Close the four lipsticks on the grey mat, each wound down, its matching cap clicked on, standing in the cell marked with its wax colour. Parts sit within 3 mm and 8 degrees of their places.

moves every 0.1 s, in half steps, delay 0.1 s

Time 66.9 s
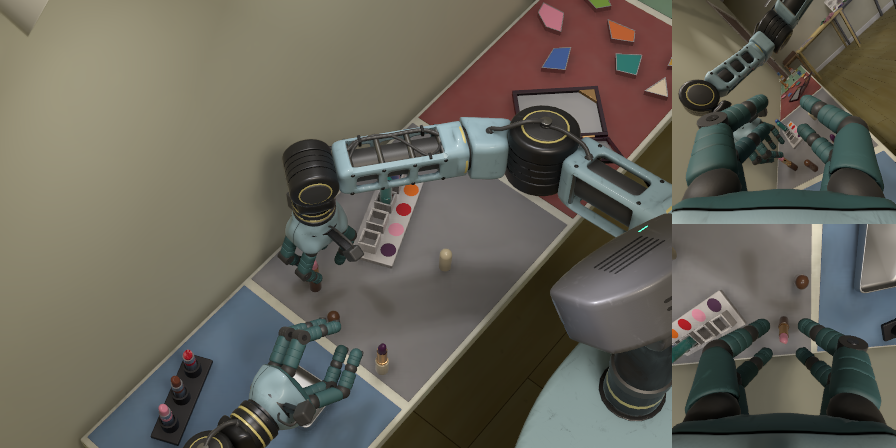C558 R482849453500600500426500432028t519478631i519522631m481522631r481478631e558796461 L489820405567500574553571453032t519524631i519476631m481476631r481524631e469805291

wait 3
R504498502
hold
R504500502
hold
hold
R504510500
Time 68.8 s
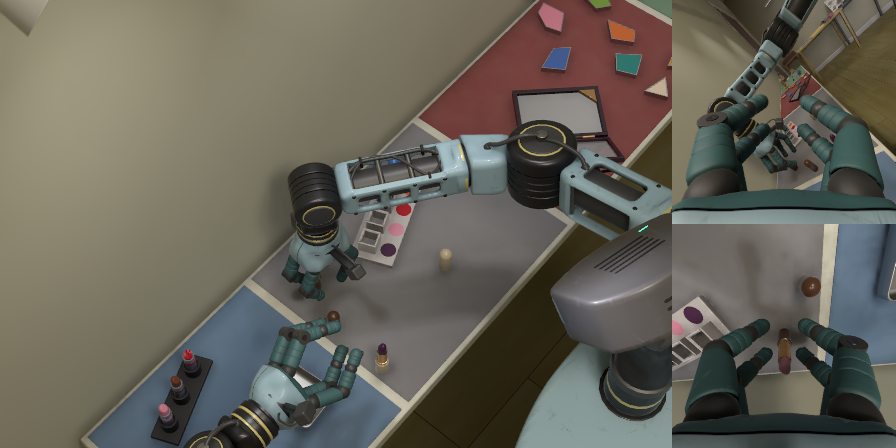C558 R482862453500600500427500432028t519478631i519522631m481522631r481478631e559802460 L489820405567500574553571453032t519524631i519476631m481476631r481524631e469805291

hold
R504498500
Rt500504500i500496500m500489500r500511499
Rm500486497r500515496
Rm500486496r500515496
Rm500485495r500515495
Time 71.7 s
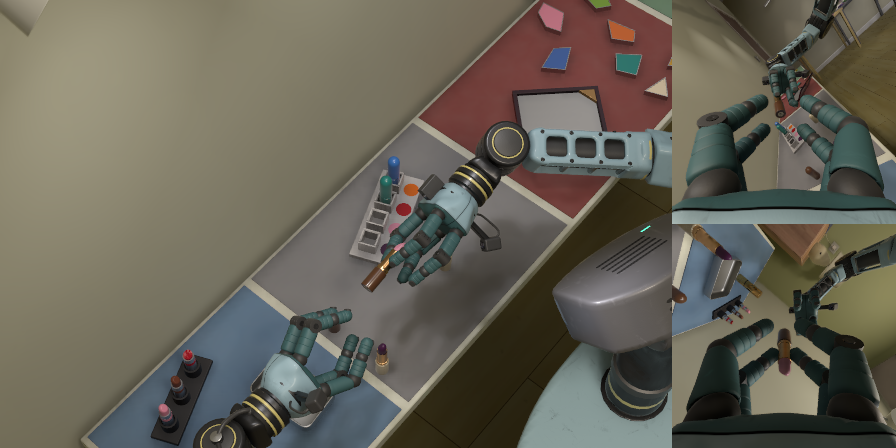C558 R513826435434512426543426449020t519482631i519518631m481513630r481487630e626823467 L495820412567500574553571453032t519524631i519476631m481476631r481524631e467809296

R516506489489500528500 L573498579
L560498564
L544498544
L525498523
R502500496
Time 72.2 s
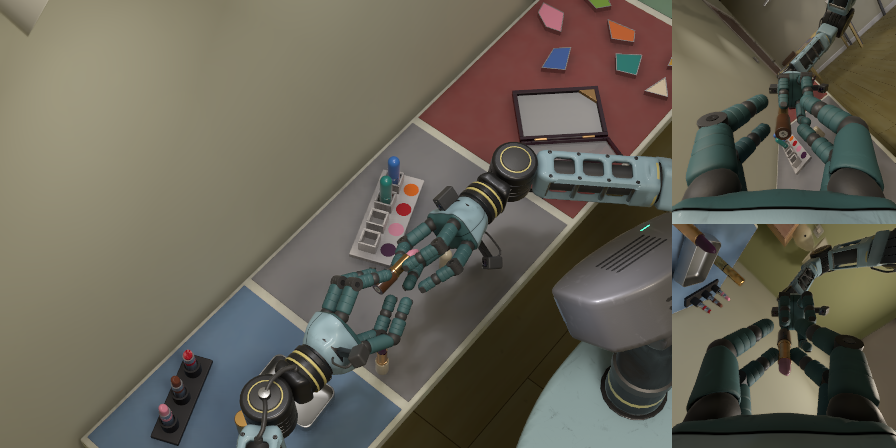C558 R515826434433500426552429453020t519482631i519518631m481513630r481487630e628828463 L507820424567500574553571453032t519524631i519476631m481476631r481524631e465814307

hold
L502500498
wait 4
R500500496 L500500498
hold
hold
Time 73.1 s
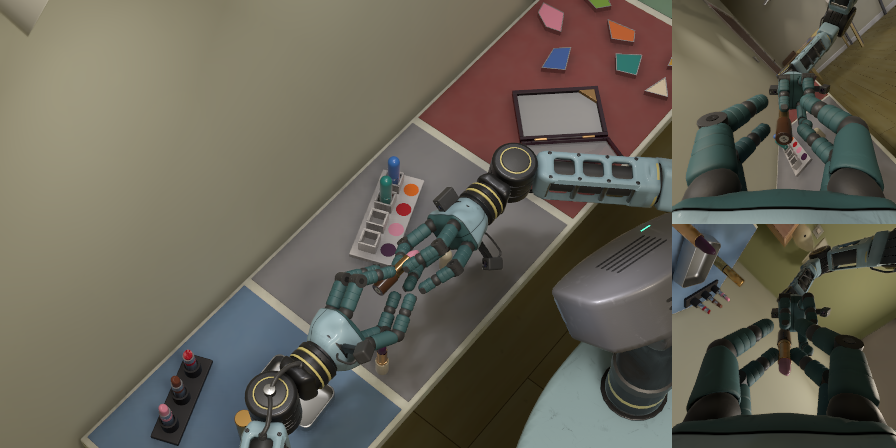C558 R515827433433500426552429453020t519482631i519518631m481513630r481487630e628828463 L507820425567500574553571453032t519524631i519476631m481476631r481524631e465814307

hold
hold
Lt500494500i500506500m500509501r500491501
Lm500514497r500486497
Lm500514497r500486497
Lm500515495r500485495
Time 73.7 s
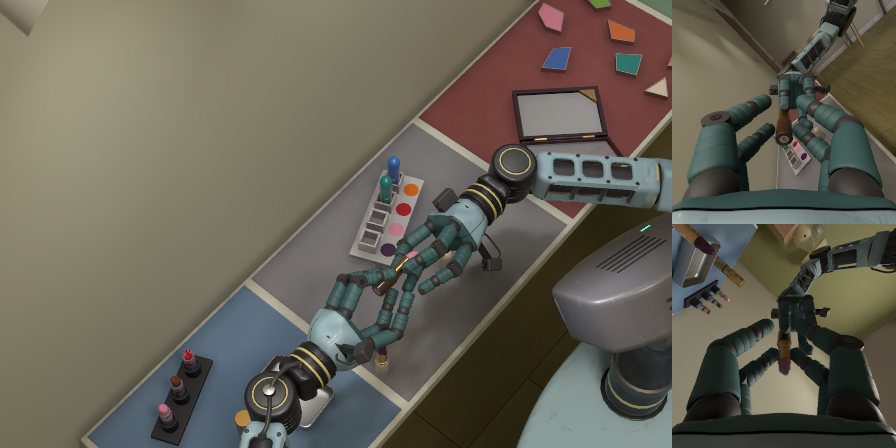C558 R515827433433500426552429453020t519482631i519518631m481513630r481487630e628828463 L507820425567500574553571453021t519518631i519481631m481484630r481516631e465814307

Lm500515494r500484494
Lm500516493r500484493
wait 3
R502496498494500492500 L502500496508500510500
R504494498483500481500 L502502496519500519500
R506490496465500459500e504476514 L504506494535500541500
R508488496446500440500e506476514 L506510494554500560500
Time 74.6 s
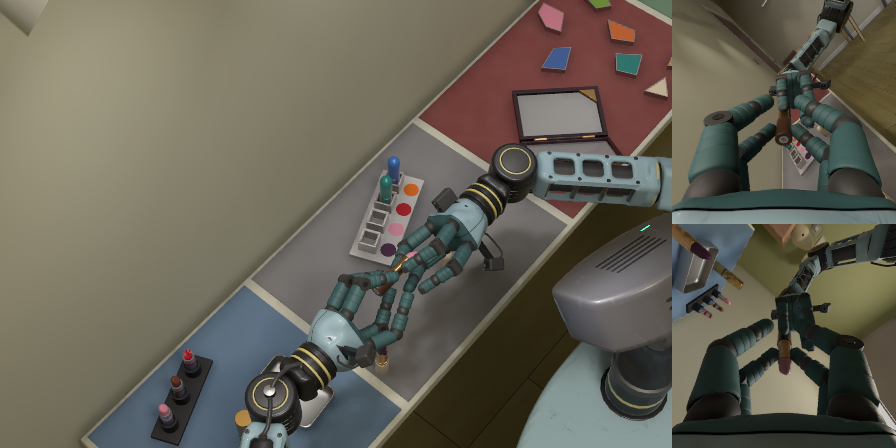C558 R515826433433500426545420459020t519482631i519518631m481513630r481487630e628826464 L507820424567500574545580460020t519518631i519482631m481485630r481515630e466816307

R508484496427500421500e506478512 L506516494573500581500
R506480496415500407500e504486508 L504520494585500595500
R502476498408500397500e500490506 L502522496592498603500
R500476500406500393500e496494506 L498522500594498605500
R496478504404500393500e494494506 L494520502596498607500
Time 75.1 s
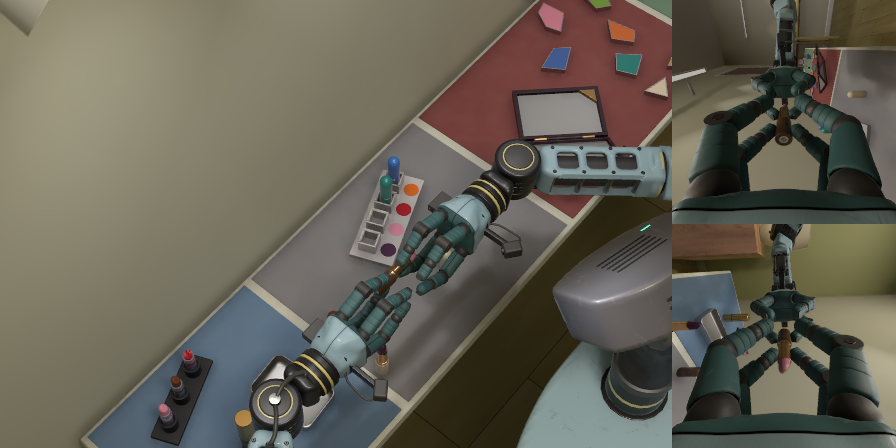C558 R515822432433500426483403515020t519482631i519518631m481513630r481487630e629823466 L508824424567499574483597516020t519518631i519482631m481485630r481515630e471824306

R494480506404500393500e490496506 L492518506596500607500
R490482510402500393500e486498506 L488516508596500609500
R488486510404500393500e484502505 L486512510596498607500
R486490512404500393500e482502505 L484508511596498607500
R487494514404500393500e482502505 L484504513596498607500
